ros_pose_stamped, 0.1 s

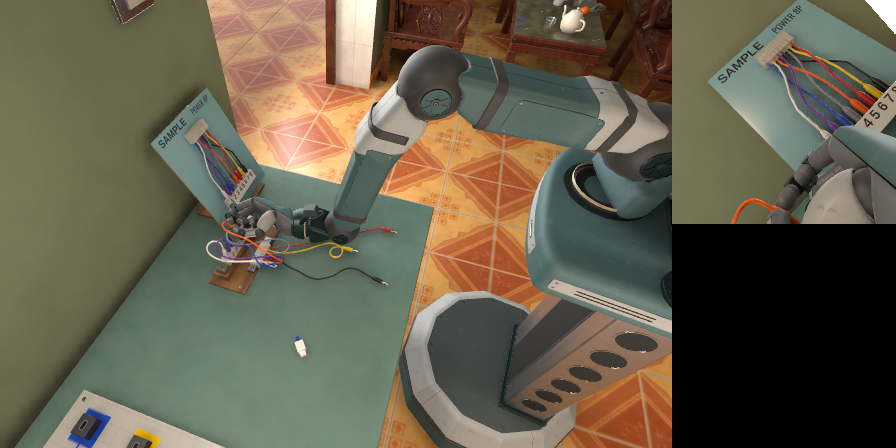R 694 269 80, 54 84 -3, 84 -54 0, 0, tips 19 36 106, 19 54 107, 7 45 62. Base. Camera 291 617 704, 26 -57 -78, -91 -42 1
pose: {position: {x: 0.6937, y: 0.2693, z: 0.0798}, orientation: {x: -0.631, y: -0.344, z: -0.611, w: 0.333}}
gripper: {position: 0.0000}
thumb: {thumb_x: 0.0186, thumb_y: 0.0360, thumb_z: 0.1063}
index: {index_x: 0.0190, index_y: 0.0542, index_z: 0.1074}
middle: {middle_x: 0.0066, middle_y: 0.0454, middle_z: 0.0622}
base: {forward: 0.0000, left: 0.0000, turn_left: 0.000}

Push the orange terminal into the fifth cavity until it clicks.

pose: {position: {x: 0.6938, y: 0.2690, z: 0.0798}, orientation: {x: -0.631, y: -0.344, z: -0.611, w: 0.333}}
gripper: {position: 0.0002}
thumb: {thumb_x: 0.0186, thumb_y: 0.0409, thumb_z: 0.1043}
index: {index_x: 0.0203, index_y: 0.0498, index_z: 0.1040}
middle: {middle_x: 0.0066, middle_y: 0.0454, middle_z: 0.0621}
